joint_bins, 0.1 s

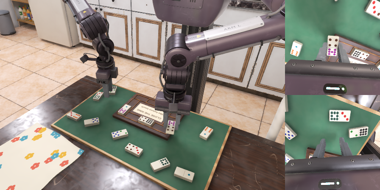R joints 69 51 -95 113 -74 -20 37, 376 -194 828, 0 0 -100, -92 -38 0, 37. L joints 80 33 -105 100 -71 -12 -7, 426 122 831, 0 0 -100, 29 -96 0, 27. Torso joints 759. Base. Camera 948 323 1354, -69 -42 -58, -52 85 0

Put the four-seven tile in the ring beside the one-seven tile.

125 133 131 128 128 128 159 85 127 118 129 124 126 128 162 0 128 128 128 128
